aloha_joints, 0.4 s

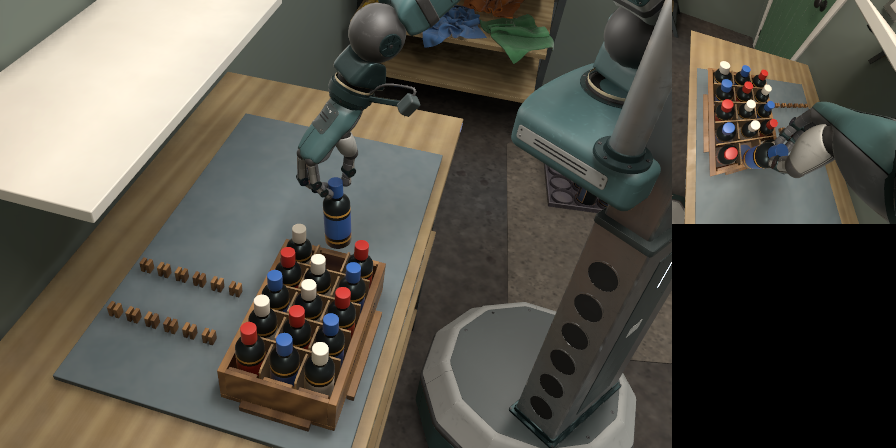R joints -77 30 95 32 0, 173 563 1051, -5 -24 -97, 21 94 -25, 17, tips 14 31 125, 21 63 125, 4 62 125. Torso joints 698. Base. Camera -409 1058 1690, 55 -47 -69, -62 -78 4
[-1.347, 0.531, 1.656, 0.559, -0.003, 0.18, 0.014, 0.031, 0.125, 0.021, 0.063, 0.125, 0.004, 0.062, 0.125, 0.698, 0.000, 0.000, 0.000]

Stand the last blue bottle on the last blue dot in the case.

[-1.364, 0.576, 1.621, 0.545, 0.004, 0.02, 0.015, 0.039, 0.123, 0.021, 0.057, 0.124, 0.004, 0.060, 0.124, 0.698, 0.000, 0.000, 0.000]
